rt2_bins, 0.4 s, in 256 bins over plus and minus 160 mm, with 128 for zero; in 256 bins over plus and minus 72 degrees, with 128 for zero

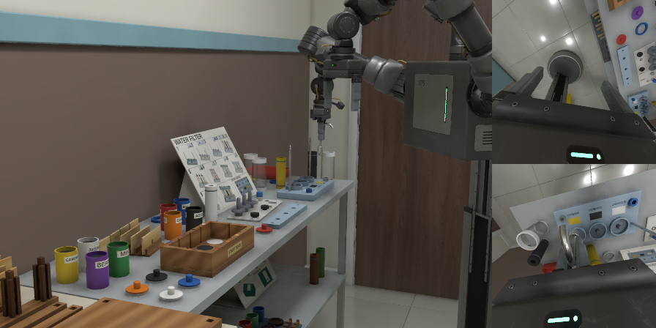R 221 -698 218, 0 0 -100, 58 81 0, 8. L 452 81 408, 0 0 -100, 26 -97 0, 110. Base. Camera 1064 1608 528, -22 -96 -17, -97 22 0

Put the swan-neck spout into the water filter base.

0 104 112 73 128 128 128 254 128 128 128 128 128 128 0 128 128 128
